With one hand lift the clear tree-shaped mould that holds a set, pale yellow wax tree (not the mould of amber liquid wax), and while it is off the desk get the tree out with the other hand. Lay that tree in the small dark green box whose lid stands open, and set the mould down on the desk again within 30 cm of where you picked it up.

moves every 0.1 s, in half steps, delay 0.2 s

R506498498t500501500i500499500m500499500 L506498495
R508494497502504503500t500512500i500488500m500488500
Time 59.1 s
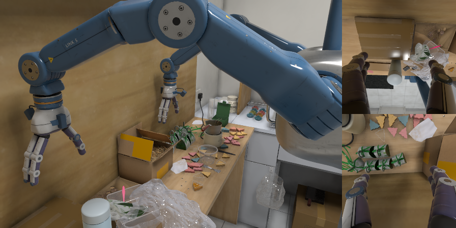C521 R502609534500600500454500411126t500425646i512574647m488574647e568508500 L434587389500600501548499587126t500575645i512426647m488426647e512500365

R517490492506508508500
R530484486511516514500t500510499i500490499m500490499
R545476479513522520500t500507499i500490499m500490499
R557474472513524523500t500506500i500489500m500489500
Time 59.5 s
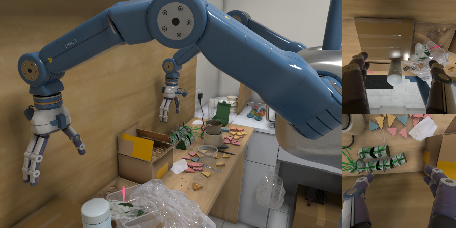C521 R504608534496600503450501414109t500436646i512562647m488562647e570504499 L434587388500600501548499588126t500575645i512426647m488426647e512500365

R566474468511524527500t500506500i500488500m500488500
R564478465511520530500t500506500i500488500m500488500
R557486465512512531500t500507500i500488500m500488500
R543494468512504534500t500508500i500488500m500488500
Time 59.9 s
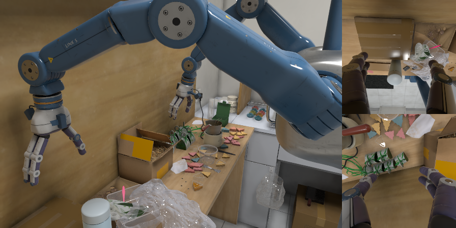C521 R516603528479597515435498424089t500444646i512550647m488550647e580488492 L434587388500600501548499588126t500575645i512426647m488426647e512500365

R530500474512498534500t500509500i500490500m500490500
R538514470507502525500t500509500i500495500m500495500
R561534461497508510500t500509500i500496500m500496500
R576548457489512496500t500509500
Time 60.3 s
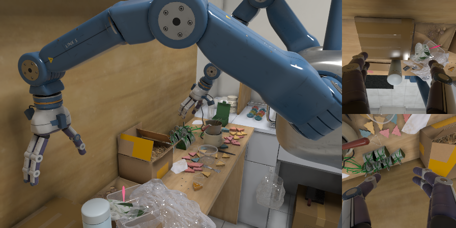C521 R523602522457587524434488425066t500453646i512537647m488537647e587480486 L434587388500600501548499588126t500575645i512426647m488426647e512500365

R580556456485514484500t500502500i500497500m500497500
R580560459483514478500t500511498i500490498m500490498
R580564462483514475500t500504500i500497500m500497500
R574566464484512474500t500513498i500493499m500493499
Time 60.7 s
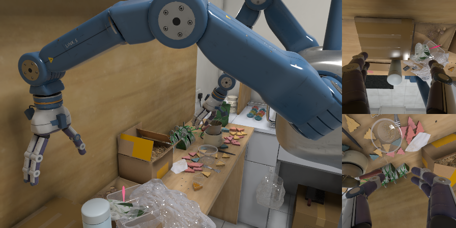C521 R539613513464591521427486433055t500461646i512534647m488534647e585481484 L434587388500600501548499588126t500575645i512426647m488426647e512500365

R574568464486510473500t500499501i500505501m500505501
R566560468487508474500
R554550472489506480500
R544536478493504485500
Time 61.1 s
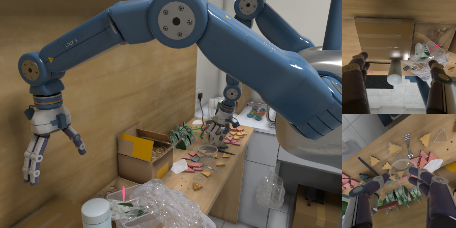C521 R556628505484598512419494441044t500469645i512530646m488530646e577489487 L434587388500600501548499588126t500575645i512426647m488426647e512500365

R535524483496502488500
R521514488497502492500
hold
hold
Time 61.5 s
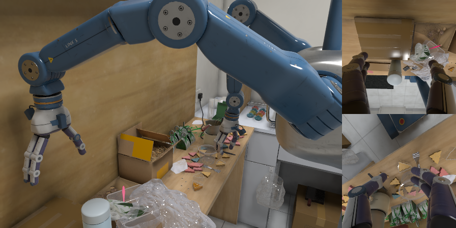C521 R564635501494600508418500443051t500466646i512534647m488534647e571495488 L434587388500600501548499588126t500575645i512426647m488426647e512500365

hold
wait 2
R505498496
hold
hold
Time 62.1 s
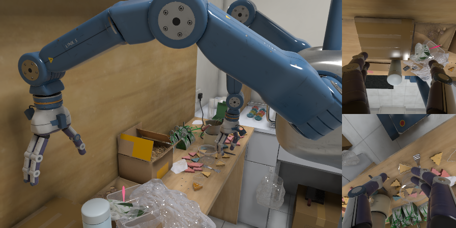C521 R565636501495600507417500444051t500466646i512534647m488534647e571496489 L434587388500600501548499588126t500575645i512426647m488426647e512500365

R500502497
R498512497502498503500
R492526496508498507500
R485542494513500510500
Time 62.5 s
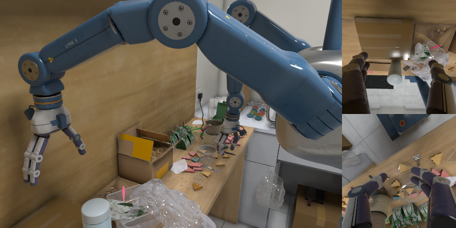C521 R565636501495600507417500444051t500466646i512534647m488534647e571496488 L434587388500600501548499588126t500575645i512426647m488426647e512500365

R479552493515500509500
R485550497511498507500
R494540499
R500528503501500502500
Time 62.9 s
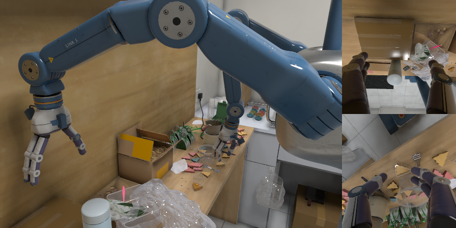C521 R561644501490598515418500443051t500466646i512534647m488534647e562506481 L434587388500600501548499588126t500575645i512426647m488426647e512500365

R501518502 L508496497498498501500
R500510497
hold
R502500496
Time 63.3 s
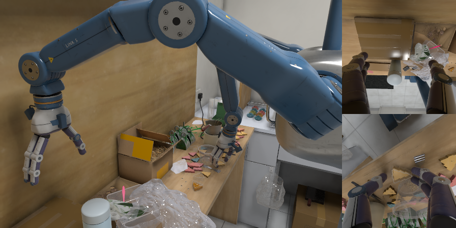C521 R560651502488598517418500443051t500466646i512534647m488534647e560514485 L434587388500600501548499588126t500575645i512426647m488426647e512500365

L506498495
Rt500506500i500495501m500494500
Rt500502500i500500501m500499500
Rt500505499i500496500m500496500
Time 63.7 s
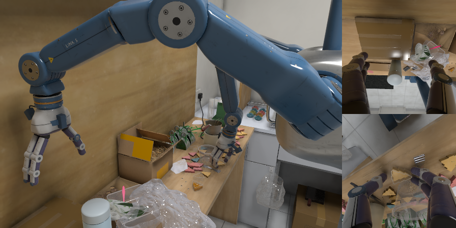C521 R560652502488598517418500443050t500466646i512533646m488534647e560514485 L434587388500600501548500588126t500575645i512426647m488426647e512500365

Rt500508498i500492499m500494499
Rt500509498i500491499m500493499
Rt500508499i500491499m500493499
Rt500506499i500493499m500494499
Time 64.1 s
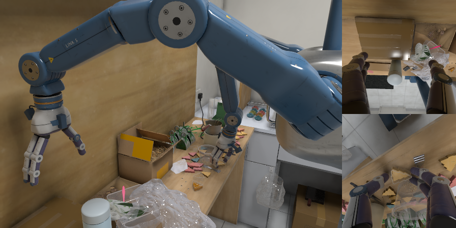C521 R559652502488598517418499443041t500471645i512531646m488529647e560514485 L434587388500600501548500588126t500575645i512426647m488426647e512500365

Rt500506499i500493499m500494499
Ri500493499
Rt500506499
Rm500495499
Rt500507498m500494499
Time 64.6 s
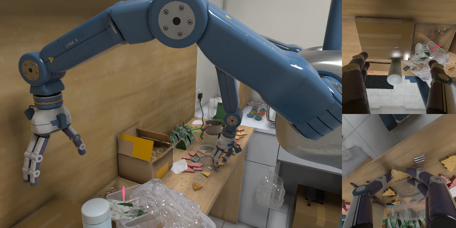C521 R559652502488598517418500443030t500477644i512525646m488524646e559514485 L434587388500600501548500588126t500575645i512426647m488426647e512500365

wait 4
R505484493 Lt500488500i500512500m500512500
R507466489500500500500 L508496497500500500500
R510450487495500497500t500504499i500496499m500496499 L518494506506504501500t500489500i500511500m500511500
R512442486489500493500 L529492520512510503500t500493499i500510499m500510499
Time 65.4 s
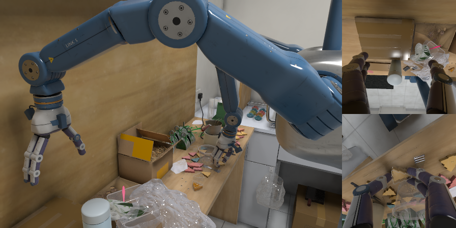C521 R560651502488598517418500443030t500477645i512525646m488524646e560513484 L434587388500600501548500588126t500572646i512429647m488429647e512500365

R510444487488500492500t500505499 L540488537518516503500t500494500i500511500m500511500
R511452491488500492500t500507498i500494499m500495499 L547486549522520505500t500494500i500511500m500511500
R492442509497502502500 L551486557525524506500t500494500i500512500m500512500
R464428529505502516500 L552486558528524506500t500493500i500512500m500512500
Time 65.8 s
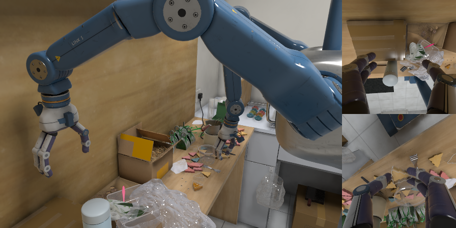C521 R562640499492599511418499443030t500477645i512524646m488524646e565501480 L438586393499600509554493584097t500559646i512444647m488444647e515496363

R440432537510500523500 L552484558528524506500t500492500i500512500m500512500
R423442541514498527500t500505498i500496499m500496499 L553484560528526506500t500492500i500510500m500510500
R417454540514496527500t500506498i500495499 L552486558527526504500t500491500i500505500m500505500
R413458539514496524500 L550488560528524503500t500491500i500504500m500504500
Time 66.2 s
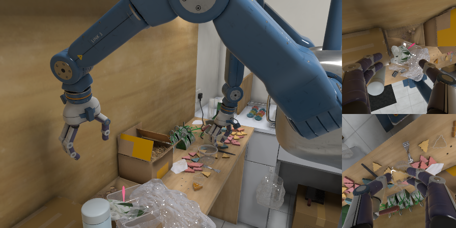C521 R551624505481597514418493443030t500477645i512524646m488524646e577487479 L450583409497595530571480567073t500550646i512460647m488460647e522487360

R410456538514496524500t500505499i500496499 L551488561529526505500t500491500i500502500m500502500
R411452535514496524500 L550486560529526505500t500500499i500503500m500503500
R418446535515498519500 L552486558528524506500t500492499i500509499m500509499
R425442531513500510500 L553486560528526506500t500497500i500502500m500502500
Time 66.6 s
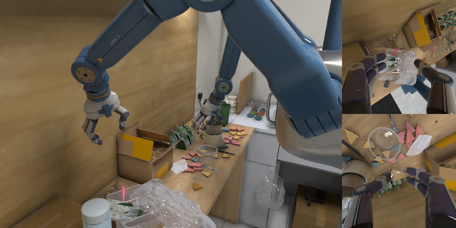C521 R534616514466591522421485440030t500477645i512524646m488524646e579485480 L459580422501589546582473550059t500541646i512464647m488464647e525485361

R459454512504502492500 L550486560529526505500t500488499i500506499m500506499
R493468495490506475500 L550486563529526505500t500499500i500496500m500496500
R510466477482498468500 L550488563528526503500t500501500
R507454464482490471500 L551486564529526505500
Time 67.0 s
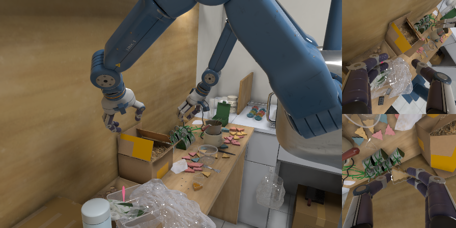C521 R519605521461588528422485439030t500476645i512524646m488524646e580483479 L470578436508578562591469528048t500535645i512469646m488469646e527483365

R497444451478482479500t500506498i500495499 L553486563529526505500
R487438439476474489500t500507498i500494499m500495499 L553486563529526505500
R478438433476470499500t500508498 L550488563529526505500
R472438433474470506500 L551488567529526505500
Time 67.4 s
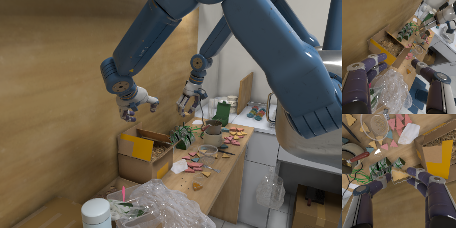C521 R520596515479597514424492436030t500476645i512524646m488524646e584480475 L481575450518565574595469503052t500535645i512466646m488466646e528483374

R472442436475470510500m500494499 L550488565529526505500
R471440438477470513500 L551486564529526505500
R478448446480474513500 L546488555527522504500
R482458455484478512500 L538490544521518504500
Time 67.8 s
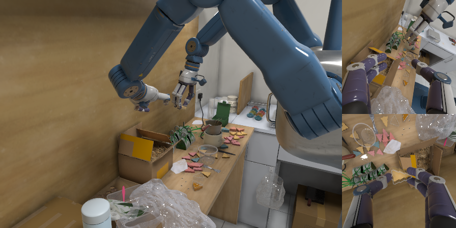C521 R514584501476597492439479423030t500477645i512524647m488524646e588476471 L491572464531551580595474480053t500536645i512466646m488466646e529485387

R488470466489484509500 L528492532515514503500
R493478475492490506500 L520494522511510501500
R497488487t500506498m500495499 L514496512507506499500
R502494493498498501500t500505499i500495499m500496499
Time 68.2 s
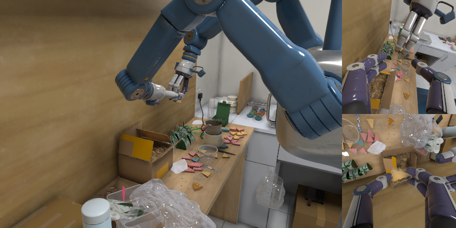C521 R508574492470593477455465418030t500477645i512524647m488524647e590475468 L499570474541540582591482464053t500536645i512466646m488466646e530488398

hold
L503498498
Ri500496499
hold
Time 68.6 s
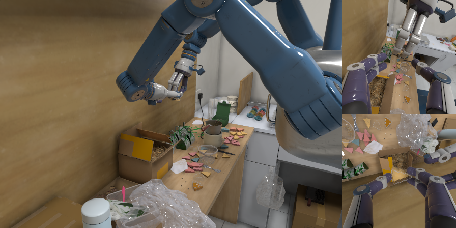C521 R508573490469592475457463418030t500477645i512524647m488524647e590475468 L500570476543538582590483461053t500536645i512466646m488466646e530489399

hold
L506496498
hold
hold
hold
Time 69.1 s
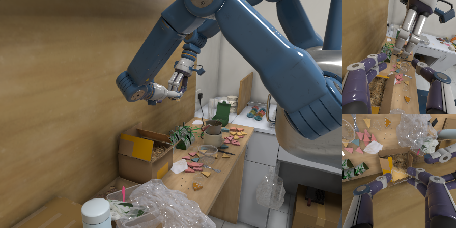C521 R508573490469592475457463418030t500477645i512524647m488524647e590475468 L500570476543537582590483461053t500536645i512466646m488466646e530489399

L514506517
L521516537
L526520546
L528520544
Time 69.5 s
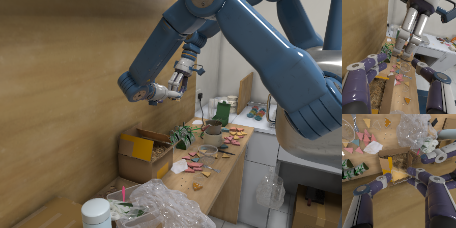C521 R508573490469592475457463418030t500477645i512524647m488524647e590475468 L501571478543538582590483461053t500536645i512466646m488466646e531490401

L523514535
R503498495 L519508523
L512504511
L507500502
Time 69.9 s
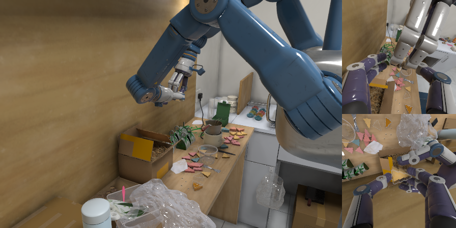C521 R508573491469592475457463418030t500477645i512524647m488524647e590475468 L506575487543538582590483461053t500536645i512466646m488466646e535493410

hold
hold
Lt500488500i500512500m500512500
hold
Lt500488500i500512500m500512500
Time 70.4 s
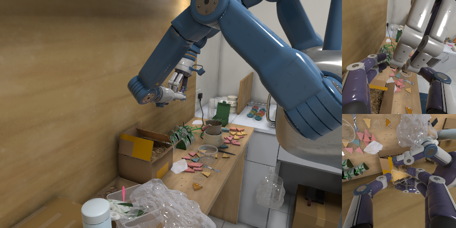C521 R508573490469592475457463418030t500477645i512524647m488524647e590475468 L506576488543538582590483461052t500535645i512466646m488466646e535494412

Lt500492500i500507500m500507500
Lt500498499i500501500m500501500
Lt500495498i500501499m500501499
Lt500495498i500502499m500501499
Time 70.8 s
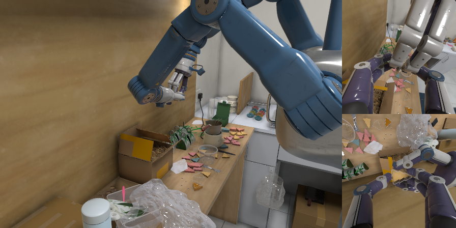C521 R508573490469592475457463418030t500477645i512524647m488524647e590475468 L506576488543538582590483461028t500524646i512478647m488479646e535494412

Lt500492498i500505499m500505499
Rt500507498i500495499 Lt500491498i500506499
Rm500495499
Rt500508497i500494499 Li500506498m500503499
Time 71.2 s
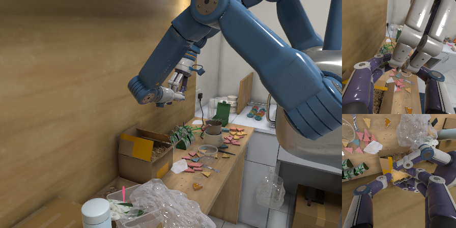C521 R508573490469592475457463418030t500477645i512524647m488524647e590475468 L506576488543538582590483461025t500523645i512479646m488481645e535494412

hold
Ri500494498
Rm500494498
hold
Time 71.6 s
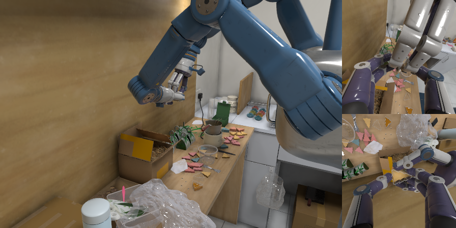C521 R508573490469592475457463418029t500477645i512524647m488524647e590475468 L506576488543538582590483461023t500522645i512479646m488485645e535494412

hold
Rt500504499i500497500m500497500
Rt500501500i500500501m500500501
Rt500498500i500502500m500502500
